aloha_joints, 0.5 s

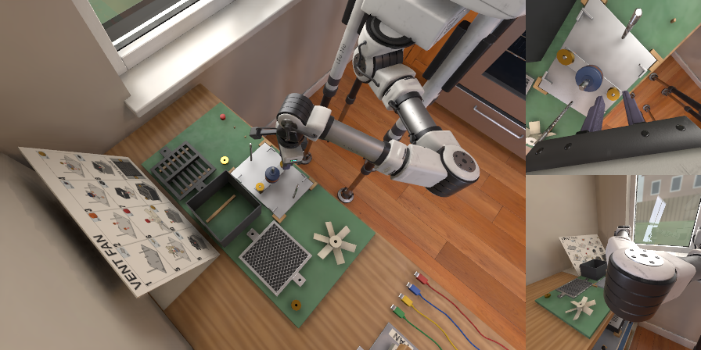R joints -66 93 76 132 79 98 147, 586 -4 893, 1 0 -100, -57 -82 0, 33. Torso joints 551. Base. Camera 896 201 1625, -29 -27 -92, -71 70 2
[-1.144, 1.616, 1.327, 2.312, 1.377, 1.712, 2.563, 0.30, 0.551, 0.000, 0.000, 0.000]

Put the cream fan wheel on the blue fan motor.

[-1.328, 1.784, 1.240, 2.147, 1.203, 1.716, 2.519, 0.42, 0.552, 0.000, 0.000, 0.000]
